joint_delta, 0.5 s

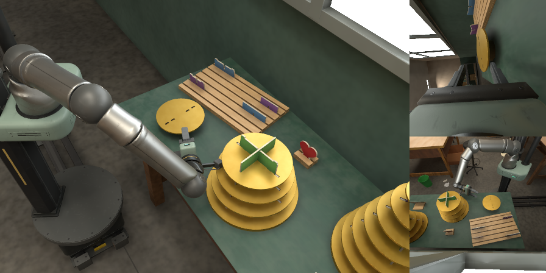R joints 47 73 22 73 33 92 -56, 530 -124 98, -11 97 -22, 9 -21 -97, 58. Torso joints 493. Base. Camera 563 -940 1054, 2 65 -76, 100 -3 0

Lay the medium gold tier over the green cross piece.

R489538506525520488508500 B500500500
